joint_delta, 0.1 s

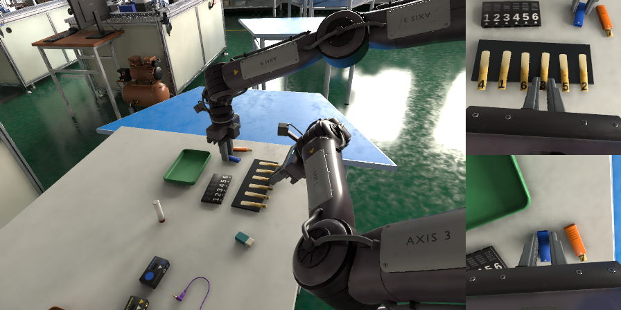R joints 81 -2 -146 17 -56 47 -44, 668 -198 14, -1 0 -100, -11 -99 0, 17. L joints 45 -1 -80 79 -29 -81 -71, 494 -138 20, 64 2 -77, 3 -100 0, 10. Torso joints 732. Camera 287 433 559, 40 -70 -60, -90 -43 -9

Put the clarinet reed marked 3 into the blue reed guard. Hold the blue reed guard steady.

R506504513507489491489495 L501502502508498494501497
